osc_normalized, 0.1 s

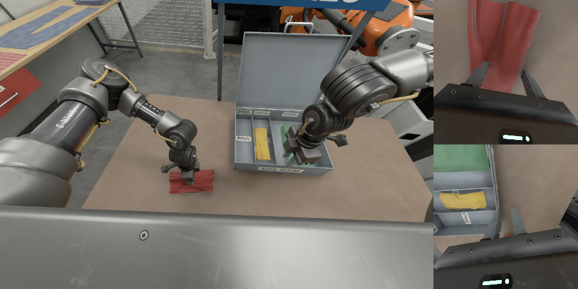R 356 -237 1031, 0 0 -100, -99 -14 0, 24. L 355 126 839, 0 0 -100, 100 9 0, 72. Base. Head 2 58. Camera 119 2 1492, 53 2 -85, 4 -100 0

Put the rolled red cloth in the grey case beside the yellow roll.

[0.000, 0.000, 0.000, 0.000, 0.000, 0.000, 0.56, -0.001, 0.001, -0.005, 0.000, 0.000, 0.000, -0.31, 0.000, 0.000, 0.000, 0.000, 0.000]
